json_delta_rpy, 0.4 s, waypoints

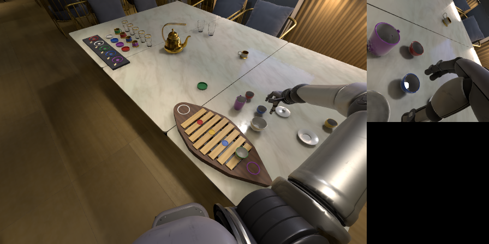R 473 -564 132, 0 0 -100, 91 -41 0, 70, tips 12 -2 105, 20 80 105, 5 80 105, -8 34 55. Base. Head -15 55. Camera 121 -20 675, 55 -15 -82, -26 -97 0

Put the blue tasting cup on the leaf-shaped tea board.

{"arm": {"position": {"x": 0.2, "y": -0.4, "z": -0.6}, "thumb": {"thumb_x": -0.2, "thumb_y": 0.1, "thumb_z": 0.0}, "index": {"index_x": 0.0, "index_y": 0.2, "index_z": 0.0}, "middle": {"middle_x": 0.0, "middle_y": 0.2, "middle_z": 0.0}, "ring": {"ring_x": 0.2, "ring_y": 0.2, "ring_z": 0.0}}, "base": {"forward": 91.3, "left": 22.4, "turn_left": -5.2}}
